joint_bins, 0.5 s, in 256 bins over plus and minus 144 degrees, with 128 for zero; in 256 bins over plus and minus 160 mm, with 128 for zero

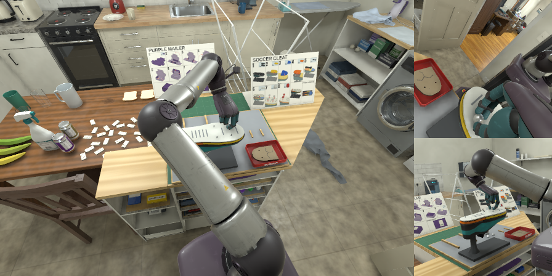R joints -26 61 -72 70 27 107 125, 506 -124 230, 0 0 -100, -97 -24 0, 10, tips 15 32 124, 23 58 125, 6 57 126, -10 43 56, -22 42 51. Torso joints 767. Base. Camera 17 129 770, 62 -20 -76, -31 -95 0

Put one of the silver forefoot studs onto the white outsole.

122 125 128 135 121 116 114 63 127 117 129 129 140 129 128 138 129 128 127 130 128 127 130 128 128 128 128
